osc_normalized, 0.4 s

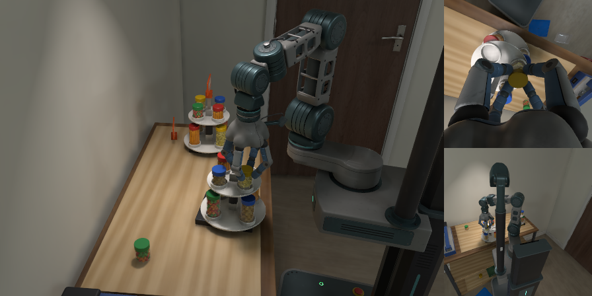R 365 203 204, -1 0 -100, 21 98 0, 34, tips 0 -27 156, 27 0 156, 0 26 157, -26 0 157. Base. Camera 200 1084 806, 22 -83 -51, -96 -26 2

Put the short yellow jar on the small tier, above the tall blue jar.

[0.000, 0.001, -0.056, 0.000, 0.000, 0.000, 0.76, 0.000, 0.000, 0.000, 0.000, 0.000, 0.000, 0.000, 0.000, 0.000, 0.000, 0.000, 0.000, 0.000, 0.000, 0.000]
